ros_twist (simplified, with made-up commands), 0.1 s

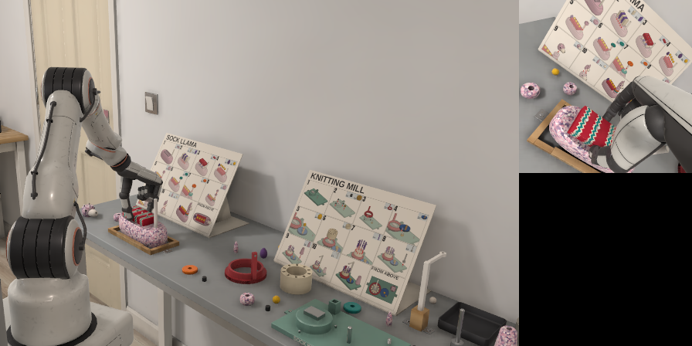R 726 251 910, 0 0 -100, 94 -35 0, 32, tips 22 28 176, 22 99 177, 9 64 89, -15 61 80, -31 59 72. Base. Camera -669 -732 1552, 89 36 -29, 39 -92 3

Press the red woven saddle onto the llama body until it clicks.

twist: {linear: {x: 0.001, y: 0.001, z: -0.019}, angular: {x: 0.00, y: 0.00, z: 0.00}}
gripper: {position: 0.018}
thumb: {thumb_x: -0.010, thumb_y: -0.140, thumb_z: 0.030}
index: {index_x: -0.020, index_y: 0.130, index_z: 0.030}
middle: {middle_x: 0.000, middle_y: 0.000, middle_z: 0.000}
ring: {ring_x: 0.000, ring_y: 0.000, ring_z: 0.000}
little: {little_x: 0.000, little_y: 0.000, little_z: 0.000}
cmd_vel: {linear: {x: 0.000, y: 0.000}, angular: {z: 0.00}}
